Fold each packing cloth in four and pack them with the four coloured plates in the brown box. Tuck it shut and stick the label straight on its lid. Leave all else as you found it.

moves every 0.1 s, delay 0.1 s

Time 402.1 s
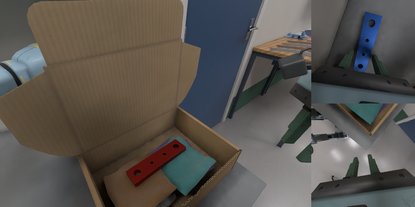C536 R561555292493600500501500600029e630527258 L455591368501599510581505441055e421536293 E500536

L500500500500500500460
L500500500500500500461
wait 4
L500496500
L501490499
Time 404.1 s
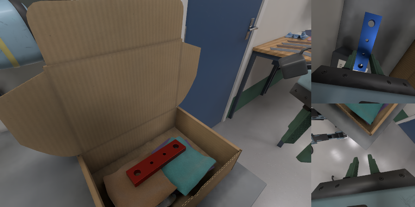C536 R561555292493600500501500600029e630527258 L447567351502600509569505428038e401523283 E500536

L477498472500504500500e467498481
L476499471499504500500e468498479
L476498471499505500500
L476498472499505500500
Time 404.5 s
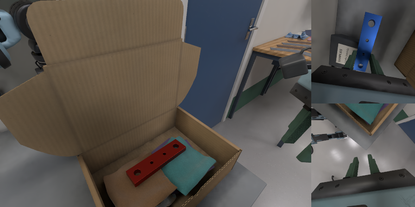C536 R561555292493600500501500600029e630527258 L438567340503600509565505424038e390523277 E500536

L476499473500505501500
L477499474500505501500
L479499475500506500500
L480499475499506500500
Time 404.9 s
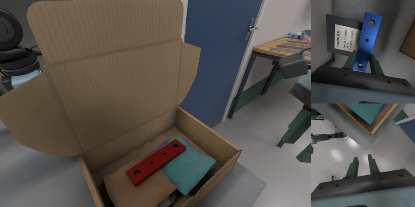C536 R561555292493600500501500600029e630527258 L427566327503600509558506419038e375525264 E500536

L479499475499506500500e480503476
L479499475500506500500
L480499475500506500500
L480499475499506500500
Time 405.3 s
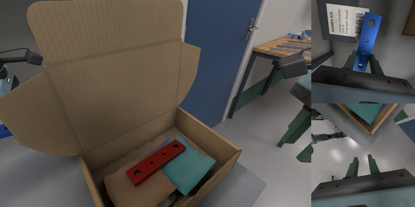C536 R561555292493600500501500600029e630527258 L419566317503600508551506414038e369527256 E500536

L480499476499506500500
L481499478500505500500
L486499484500504500500
L491499490
